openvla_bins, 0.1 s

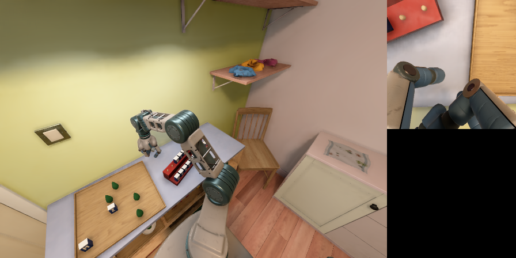R -265 162 807, 0 78 63, -99 -9 11, 31, tips 0 -26 157, -23 0 98, 0 24 157, -21 0 125. Base. Camera 1575, 0 -79 -62

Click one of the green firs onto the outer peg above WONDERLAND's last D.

111 136 119 127 122 123 50 128 128 128 128 128 128 128 128 128 128 128 128 128 128 128
